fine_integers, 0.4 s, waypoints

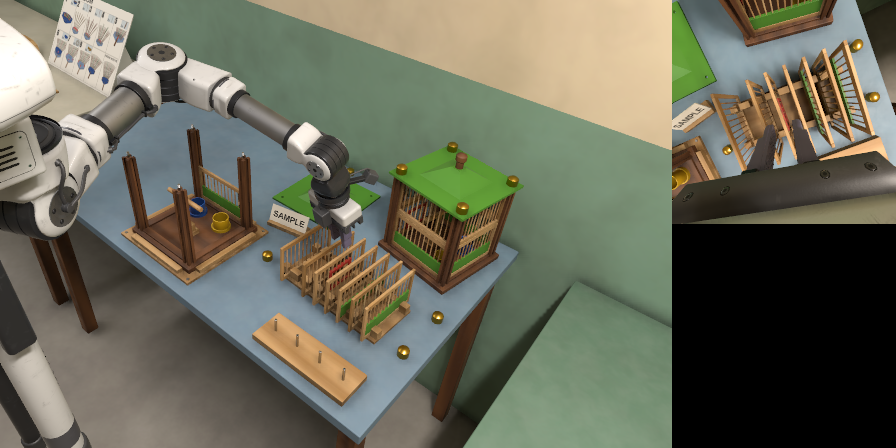R 712 -234 169, 25 -5 -97, -19 -98 0, 24. Base. Camera 13 -725 889, 63 46 -63, 63 -77 7
71234,-23390,16878,30801,-2944,4016,2399,0,0,0

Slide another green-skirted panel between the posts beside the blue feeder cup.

72694,-29678,14471,31061,-975,4105,2399,22,-12,0
